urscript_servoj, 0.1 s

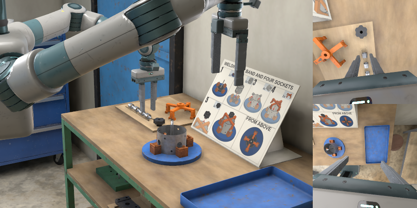R joints 127 41 -112 81 -64 98 -143, 642 -318 363, 0 0 -100, 0 -100 0, 128. L joints 100 47 -114 95 -84 73 -35, 635 329 55, -1 0 -100, -99 -17 1, 37. Torso joints 712. Camera -34 -1571 751, 33 89 -32, 94 -35 0
servoj([2.2127, 0.7078, -1.9483, 1.4161, -1.1122, 1.7049, -2.4939]) # right
rq_move(0) # right
servoj([1.7508, 0.8243, -1.9897, 1.6512, -1.4693, 1.2825, -0.6169]) # left
rq_move(180) # left
set_torso([0.712])

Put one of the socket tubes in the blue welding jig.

servoj([1.7424, 0.8215, -1.9912, 1.6480, -1.4741, 1.2752, -0.6161]) # left
